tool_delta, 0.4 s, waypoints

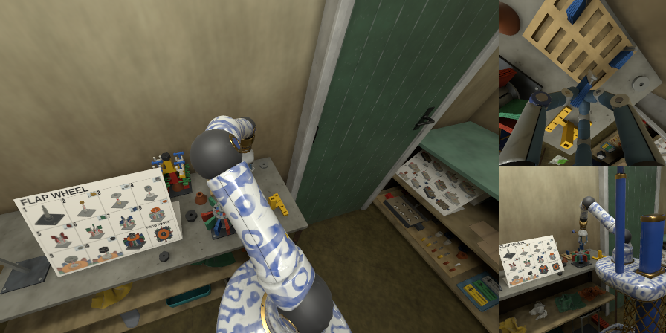R -32 628 586, -7 99 12, 85 -1 52, 6, tips 0 -15 146, 7 7 143, -6 7 143. Base. Camera 747, 0 72 70, 100 0 0

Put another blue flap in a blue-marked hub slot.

R415441443510497451494t500513494i490492493m508492494 B500500500
